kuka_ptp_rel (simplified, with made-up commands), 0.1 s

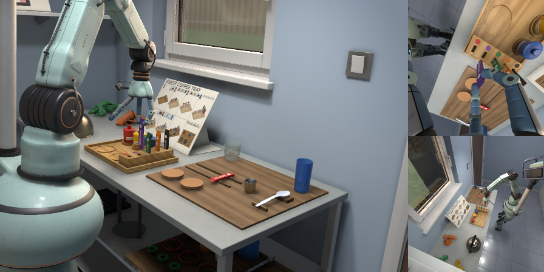R joints -28 19 110 -2 51 29, 387 206 190, -6 -3 -100, 100 0 -6, 88, tips 0 -115 125, 17 10 147, -18 10 147. Torso joints 319. Base. Camera -398 -1020 560, 64 71 -28, 75 -66 5

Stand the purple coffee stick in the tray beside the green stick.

PTP_REL {A1 -0.25, A2 0.24, A3 -0.26, A4 0.03, A5 0.02, A6 0.23}
GRIP(86.2)
